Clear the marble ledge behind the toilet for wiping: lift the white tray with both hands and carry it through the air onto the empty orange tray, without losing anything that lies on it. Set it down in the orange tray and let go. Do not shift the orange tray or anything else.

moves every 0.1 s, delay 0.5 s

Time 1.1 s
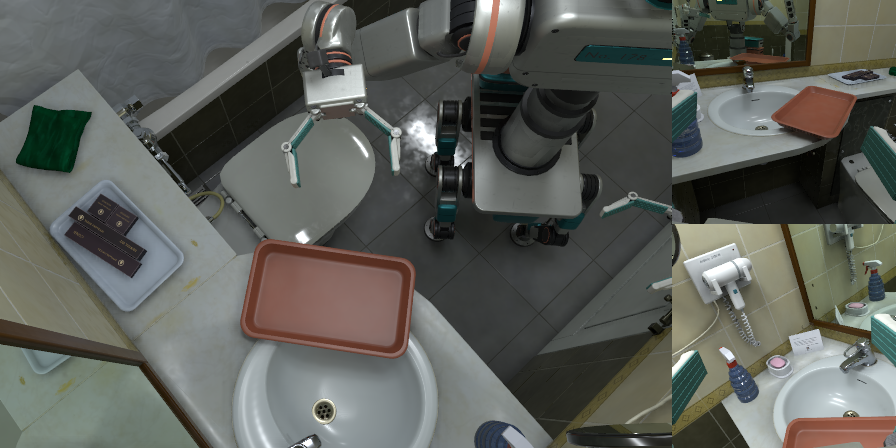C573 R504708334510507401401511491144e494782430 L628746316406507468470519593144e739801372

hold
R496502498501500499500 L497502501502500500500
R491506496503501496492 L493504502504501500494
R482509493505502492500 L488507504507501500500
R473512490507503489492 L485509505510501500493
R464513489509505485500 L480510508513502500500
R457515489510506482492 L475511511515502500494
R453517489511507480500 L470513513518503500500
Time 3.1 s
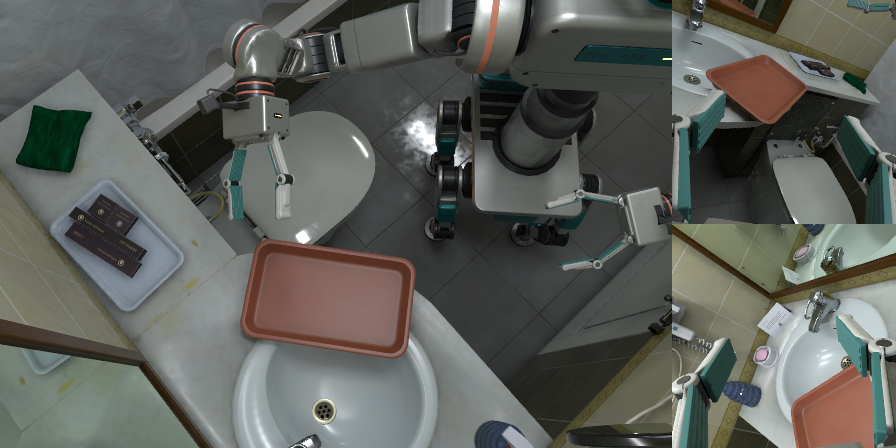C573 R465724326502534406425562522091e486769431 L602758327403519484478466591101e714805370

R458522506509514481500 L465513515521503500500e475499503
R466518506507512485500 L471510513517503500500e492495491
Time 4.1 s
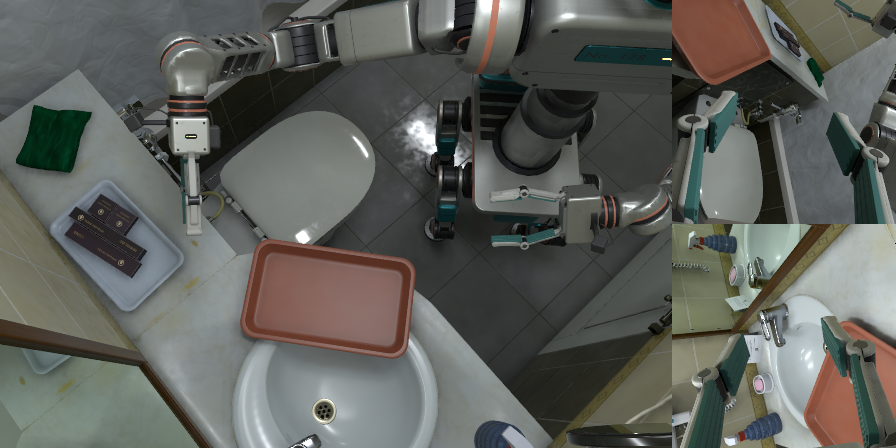C573 R437738328497554416468579552071e481759430 L579766337403523501484429568086e704802365

R468517509507512485500 L471511512517503501500
R464520512508515483492 L467512515519503500493
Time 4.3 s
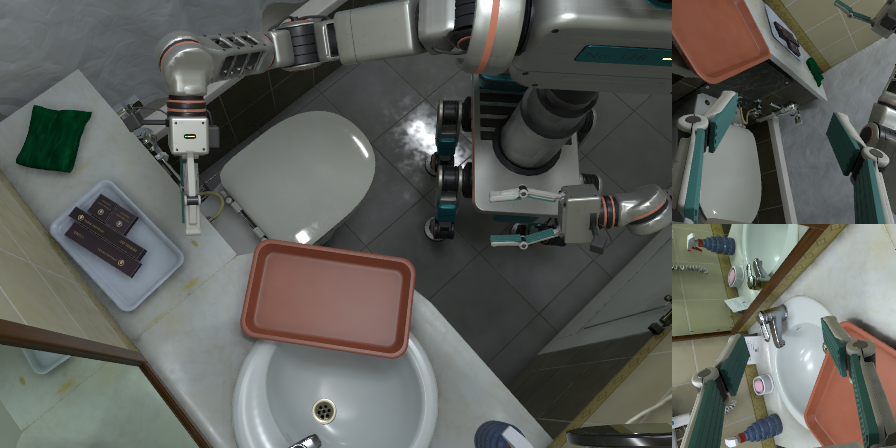C573 R436738328496554416468579552071e481759430 L579766337403523501484429568086e709798359

R463520514508516482500 L465512515520503500500
R464520514508517482492 L465513516521503500494
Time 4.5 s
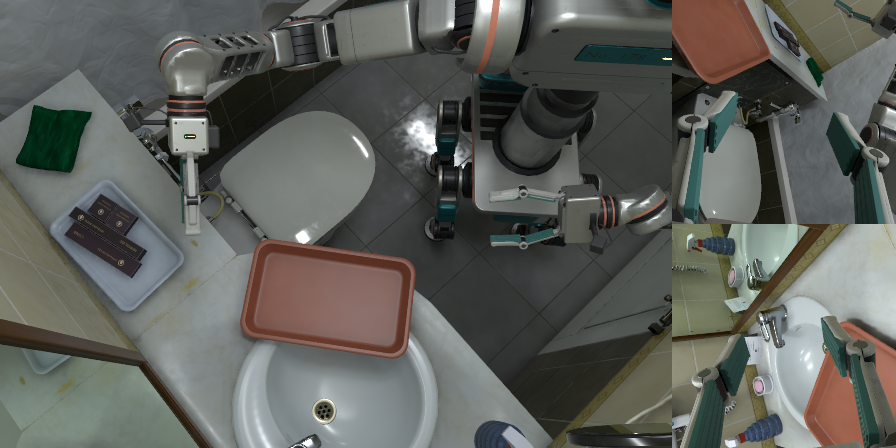C573 R436738328496554416469579552071e481759430 L579766337403523501484428568085e713794353

R465520515508517482500 L465513516521503500500
R467519516507517483500 L466513515520503501500
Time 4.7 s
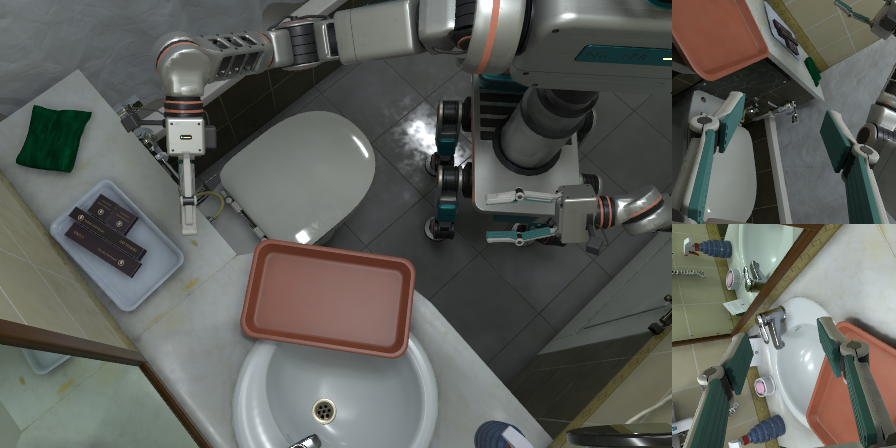C573 R433740329496556417476580555055e480756430 L576768338403522504485424563073e711793352

R475513513505513488500 L475509511515503501500e479501505
L485505507e492494495
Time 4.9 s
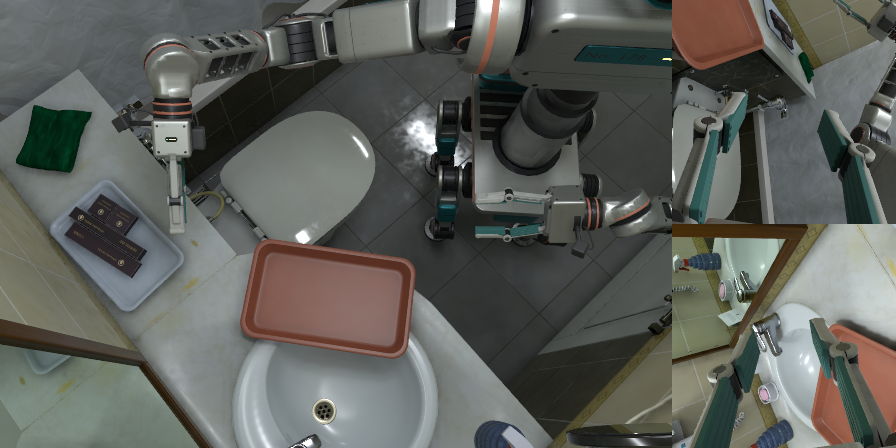C573 R427743331495560420488579560046e479754429 L571769340403522508486418555066e706794353

R494503503502504497492 L494502503504501500493e503489486
R492505505503505496500 L491503504506501500500e499491489
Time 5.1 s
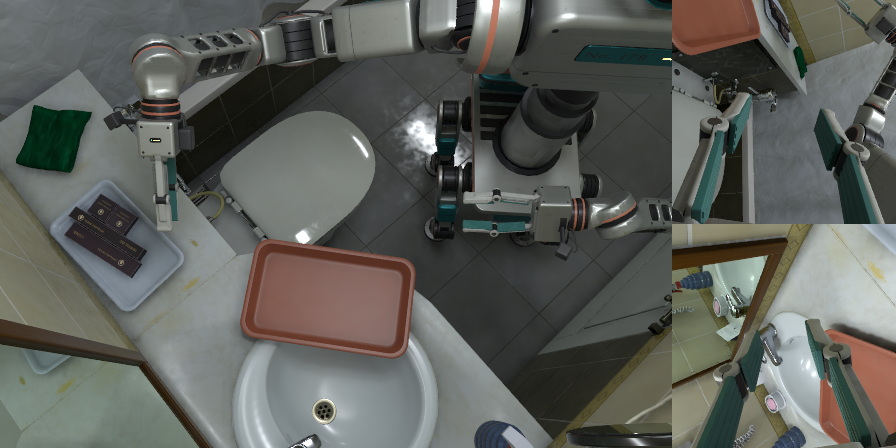C573 R421746333495564423501577564038e478751429 L565771343403520512487412545060e701795355

R484509510504509491500 L482507508511501500500e488496498
R482510512504510491500 L480508508512501500500e485497500
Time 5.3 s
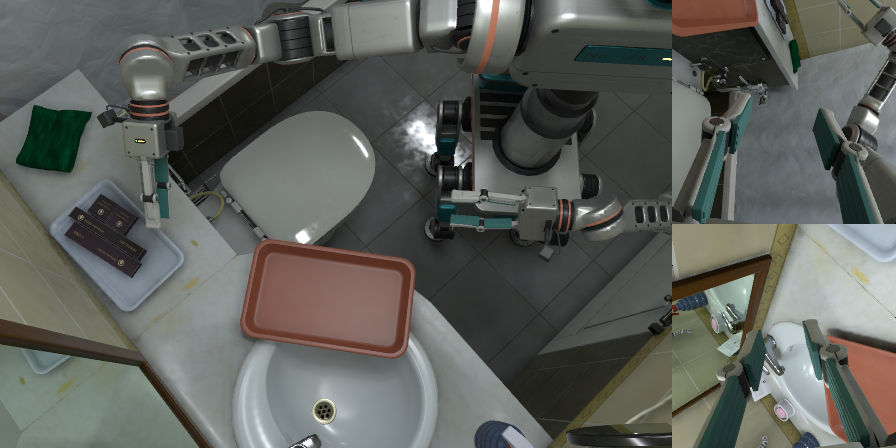C573 R416749335494567426514574566038e477748428 L560773345403519516488407536060e696796357

R487507509 L485505507508501500500e492493495
Le501489487
